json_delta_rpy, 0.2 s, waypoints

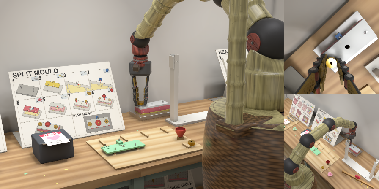R 779 -63 77, -1 1 -100, -71 -70 0, 25. Camera -741 958 604, 80 -54 -26, -56 -83 -1

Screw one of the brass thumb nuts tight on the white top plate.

{"arm": {"position": {"x": 0.0, "y": -0.1, "z": 0.0}, "rotation": {"roll": -0.5, "pitch": 0.3, "yaw": -30.5}, "grip": 0.00}}
